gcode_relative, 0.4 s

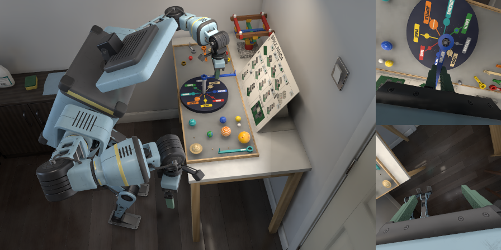R 444 -400 321, 0 0 -100, 0 -100 0, 110. L 494 345 144, -1 0 -100, -28 96 0, 11. Base. Camera 606 -919 1299, -13 62 -77, 98 18 -3

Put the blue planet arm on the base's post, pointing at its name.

T2 G91 G1 X-0.4 Y0.1 Z-9.4 A0.0 B0.0 C0.0 S7.5
